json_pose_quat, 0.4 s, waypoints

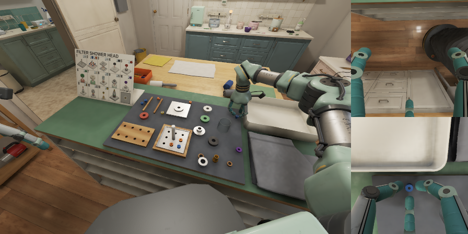R 550 -471 56, -10 -18 -98, -52 85 -10, 26, tips 0 -21 147, 19 10 146, -18 11 147. L 366 355 261, 0 0 -100, 0 -100 0, 142, tips 0 82 147, 71 -41 147, -71 -41 147. Base. Head -13 45. Camera 105 -18 555, 69 -16 -70, -22 -98 0
{"right": {"position": [0.550, -0.471, 0.056], "rotation": [0.070, 0.264, -0.959, 0.073], "gripper": 0.026, "thumb": [0.000, -0.021, 0.147], "index": [0.019, 0.010, 0.146], "middle": [-0.018, 0.011, 0.147]}, "left": {"position": [0.366, 0.355, 0.261], "rotation": [0.001, 1.000, 0.000, -0.001], "gripper": 0.142, "thumb": [0.000, 0.082, 0.147], "index": [0.071, -0.041, 0.147], "middle": [-0.071, -0.041, 0.147]}, "base": [0.000, 0.000, 0.000], "head": [-0.220, 0.778]}

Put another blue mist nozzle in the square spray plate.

{"right": {"position": [0.551, -0.470, 0.038], "index": [0.018, 0.011, 0.146], "middle": [-0.018, 0.010, 0.147]}, "left": {"position": [0.367, 0.355, 0.261]}}
